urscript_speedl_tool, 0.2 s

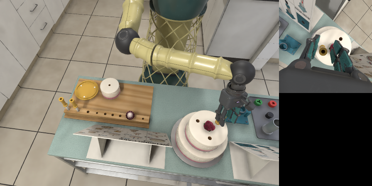R 370 706 319, 8 94 -32, -97 0 -25, 44. Camera 991, 0 84 54, 100 1 0

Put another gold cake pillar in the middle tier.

speedl(in_tool([0.022, 0.033, -0.094, -0.24, 0.40, 0.29]), a=5)
rq_move(155)
